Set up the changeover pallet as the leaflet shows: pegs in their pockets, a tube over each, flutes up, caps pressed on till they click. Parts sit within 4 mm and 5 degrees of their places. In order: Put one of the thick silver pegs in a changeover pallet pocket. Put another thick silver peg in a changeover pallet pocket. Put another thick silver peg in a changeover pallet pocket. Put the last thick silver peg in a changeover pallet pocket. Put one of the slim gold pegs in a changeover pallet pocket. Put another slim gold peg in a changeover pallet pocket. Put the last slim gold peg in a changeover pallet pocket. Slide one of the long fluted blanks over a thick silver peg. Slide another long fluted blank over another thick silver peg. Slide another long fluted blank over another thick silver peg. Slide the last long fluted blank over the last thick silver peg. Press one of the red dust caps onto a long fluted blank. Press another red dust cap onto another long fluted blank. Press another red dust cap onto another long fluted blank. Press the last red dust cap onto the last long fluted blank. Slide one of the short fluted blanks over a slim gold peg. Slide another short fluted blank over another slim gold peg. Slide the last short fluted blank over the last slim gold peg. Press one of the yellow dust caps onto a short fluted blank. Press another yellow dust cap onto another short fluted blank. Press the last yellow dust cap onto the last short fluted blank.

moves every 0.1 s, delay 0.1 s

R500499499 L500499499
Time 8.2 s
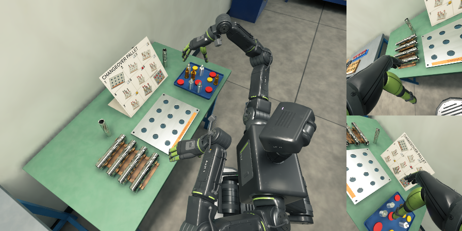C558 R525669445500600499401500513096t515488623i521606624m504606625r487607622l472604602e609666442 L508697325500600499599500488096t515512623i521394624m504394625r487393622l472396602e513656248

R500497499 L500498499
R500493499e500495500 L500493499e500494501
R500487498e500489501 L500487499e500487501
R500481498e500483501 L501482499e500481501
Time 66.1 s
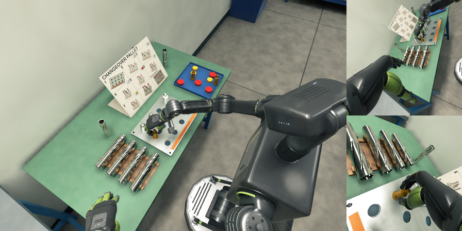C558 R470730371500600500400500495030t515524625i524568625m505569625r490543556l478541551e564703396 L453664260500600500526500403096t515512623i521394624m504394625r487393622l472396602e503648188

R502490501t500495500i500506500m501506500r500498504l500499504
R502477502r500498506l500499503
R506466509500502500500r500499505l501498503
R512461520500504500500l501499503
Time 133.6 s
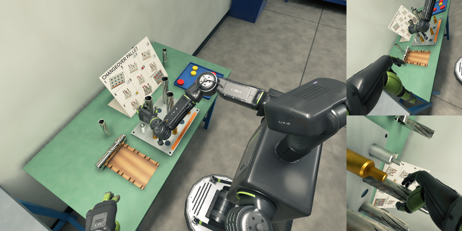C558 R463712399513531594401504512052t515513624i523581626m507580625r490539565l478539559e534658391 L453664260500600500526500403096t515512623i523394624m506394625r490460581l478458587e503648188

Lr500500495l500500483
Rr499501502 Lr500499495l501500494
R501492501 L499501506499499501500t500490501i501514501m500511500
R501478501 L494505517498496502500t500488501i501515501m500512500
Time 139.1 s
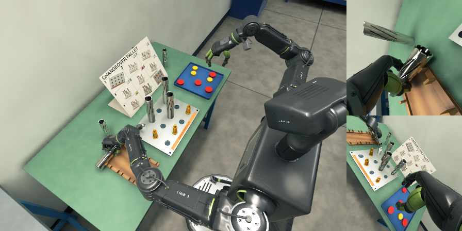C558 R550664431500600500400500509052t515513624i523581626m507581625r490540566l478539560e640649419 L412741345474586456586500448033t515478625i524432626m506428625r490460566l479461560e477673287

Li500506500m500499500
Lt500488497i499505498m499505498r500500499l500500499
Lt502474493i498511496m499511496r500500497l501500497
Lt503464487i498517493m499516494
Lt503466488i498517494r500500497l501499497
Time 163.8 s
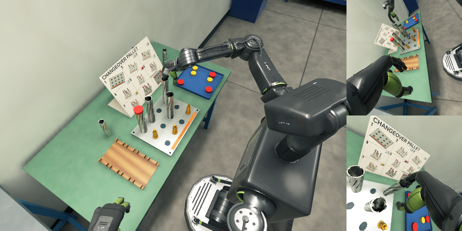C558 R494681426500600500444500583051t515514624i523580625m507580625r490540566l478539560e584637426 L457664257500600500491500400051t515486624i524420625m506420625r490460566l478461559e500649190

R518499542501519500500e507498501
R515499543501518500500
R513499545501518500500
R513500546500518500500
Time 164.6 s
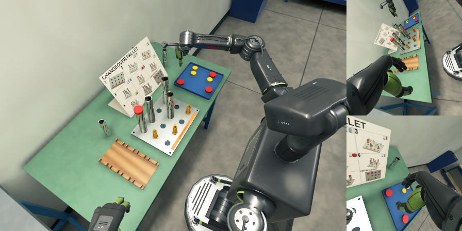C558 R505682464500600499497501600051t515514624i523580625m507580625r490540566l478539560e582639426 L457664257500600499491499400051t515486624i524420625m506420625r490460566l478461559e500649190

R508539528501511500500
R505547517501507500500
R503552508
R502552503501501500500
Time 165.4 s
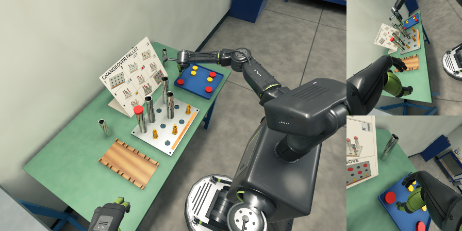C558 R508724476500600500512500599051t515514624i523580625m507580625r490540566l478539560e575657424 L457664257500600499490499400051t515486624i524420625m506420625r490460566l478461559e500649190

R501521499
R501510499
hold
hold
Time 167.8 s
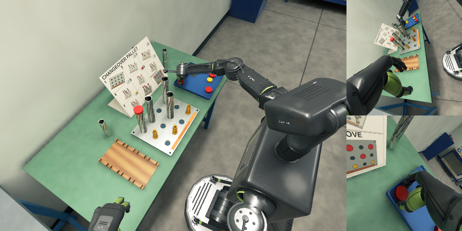C558 R507740476500600500512500599043t515518624i523575625m507576625r490540566l478539560e571664421 L457664257500600499491499400051t515486624i524420625m506420625r490460566l478461559e501649190

Rt501511498i500496499m500496499r500500499l501500499
Rt502524495i499491498m499491498r500500497l501500497
Rt503531492i498486497m499486496
Rt502528492i498485497r500500497l501500497
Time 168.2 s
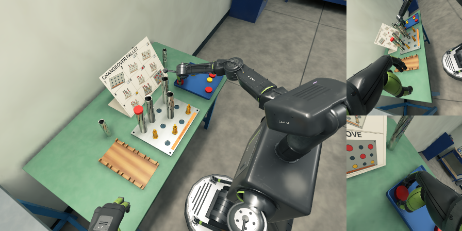C558 R507740476500600500512500599039t515521624i524575625m506575625r490540564l479539557e571664421 L457664257500600499491499400051t515486624i524420625m506420625r490460566l478461559e501649190

Rt502528492i498483497m500485496r500500497l501500497
hold
R501496500r500500497l500500498
R501484500r500500497l500500498
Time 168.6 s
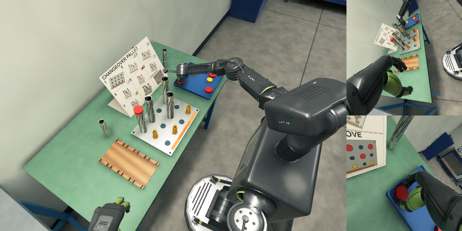C558 R507740476500600500512500599039t515520624i524574626m506574625r490540561l479539554e571664421 L457664257500600499491499400051t515486624i524420625m506420625r490460566l478461559e501649190

R501470500
R501457500
R501448500t503529491i498485496r500501498l500501499
R501444500e506472505
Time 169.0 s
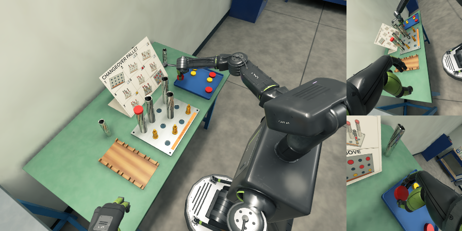C558 R507723476500600500512500599039t515520624i524574626m506574625r490540558l479539553e575656424 L457664257500600499491499400051t515486624i524420625m506420625r490460566l478461559e501649190

R500444500
R499445497500499499500r499501499l500501499
R497446493500498500500
R493448486500495500500
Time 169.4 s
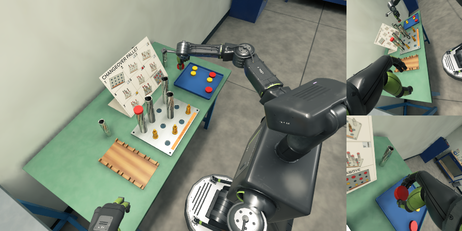C558 R506699475500600501510500599039t515521624i524574625m506574625r490541557l478541551e578645425 L457664257500600499491499400051t515486624i524420625m506420625r490460566l478461559e501649190

R488453478499492500500r500502499l500501499
R482463468499488500500e496483497
R478473460500485500500e497484496
R476482455500483500500
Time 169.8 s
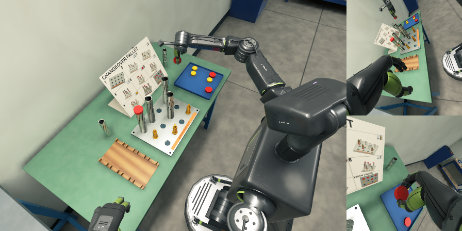C558 R499682461500600500493500600039t515521624i524574625m506574625r490543556l478542551e577638424 L457664257500600499490499400051t515486624i524420625m506420625r490460566l478461559e500649190

R475487453500482500500
R475489453499482500500
R475490453499481500500e487493494
R475490454500481500500e486492493
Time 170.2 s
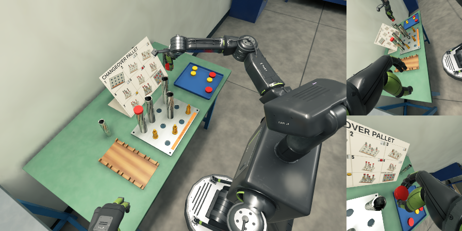C558 R487677441500600500466500594039t515521624i524574625m506574625r490543556l478542550e573635422 L457664257500600499491499400051t515486624i524420625m506420625r490460566l478461559e500649190

R476489453500482500500e484494492
R475488453499482500500e483496491
R475489454499482500500e481495489
R475489454499482500500e481495488
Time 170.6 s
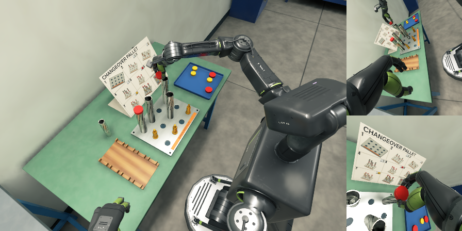C558 R476673420501600500441500581039t515521624i524574625m506574625r490543556l478542550e565632418 L457664257500600499491499400051t515486624i524420625m506420625r490460566l478461559e500649190

R476491454500482501500e479496487
R477499456500483501500e479500487
R479509461499485500500e480505488
R487519475499490500500e486510493
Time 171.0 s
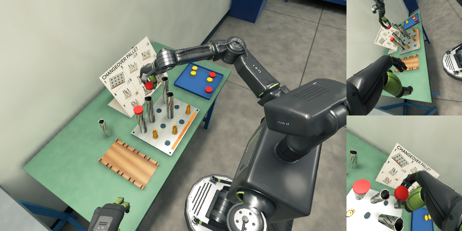C558 R465673401501600500423500563039t515521624i524574625m506574625r490543556l478542550e556632412 L457664257500600499491499400051t515486624i524420625m506420625r490460566l478461559e500649190

R496523489e494512499
R501517498500499501500e498508501
hold
hold
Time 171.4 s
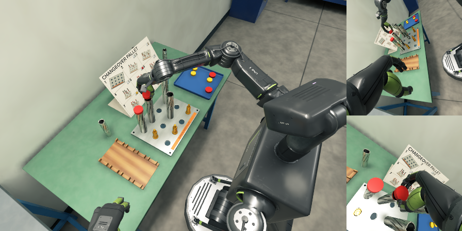C558 R463680398500600500420500560039t515521624i524574625m506574625r490543556l478542550e555635412 L457664258500600499491499400051t515486624i524420625m506420625r490460566l478461559e501649190

hold
hold
R501501500
R502503500
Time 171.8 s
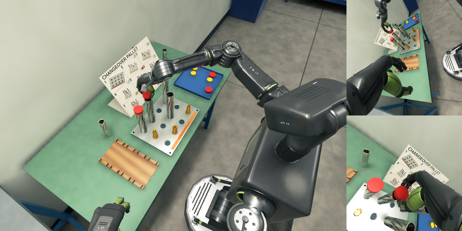C558 R463680398500600500420500560039t515521624i524574625m506574625r490543556l478542550e555635412 L457664257500600500491500400051t515486624i524420625m506420625r490460566l478461559e501649190

R502505500
R502505500
R503504500
R503504500
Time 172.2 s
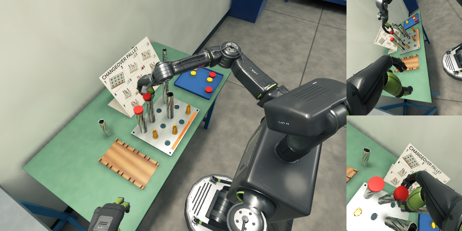C558 R464682398500600500420500560039t515521624i524574625m506574625r490543556l478542550e555636413 L457664257500600499491499400051t515486624i524420625m506420625r490460566l478461559e501649190

R502505500
R501505500
R501504500
R502504500
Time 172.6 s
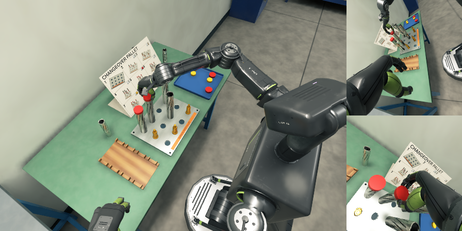C558 R464685397500600500420500560039t515521624i524574625m506574625r490543556l478542550e555638413 L457664257500600499491499400051t515486624i524420625m506420625r490460566l478461559e501649190

R502504500
R502505500
R502506500
R501504500
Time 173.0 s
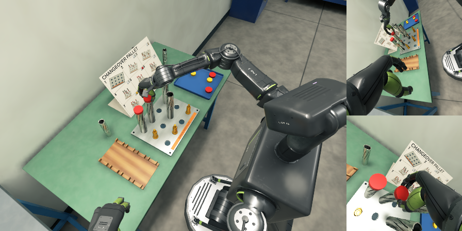C558 R464687397500600500420500560039t515521624i524574625m506574625r490543556l478542550e555639413 L457664257500600499491499400051t515486624i524420625m506420625r490460566l478461559e501649190

R501502500
hold
hold
R502502500
R502506500
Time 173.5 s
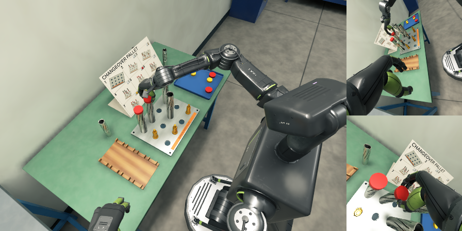C558 R464688397500600500420500560039t515521624i524574625m506574625r490543556l478542550e555639413 L457664257500600500491500400051t515486624i524420625m506420625r490460566l478461559e501649190

R502508500
R502510500t504529492i498484497
R502511500
hold
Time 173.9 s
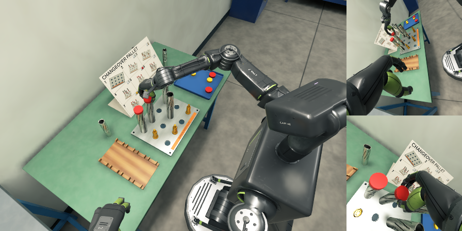C558 R464689397499600501420498561038t515521624i524574625m506574625r490543556l478542550e555640413 L457664257500600500491500400051t515486624i524420625m506420625r490460566l478461559e500649190

R502510500
hold
hold
R502511500
R502512500
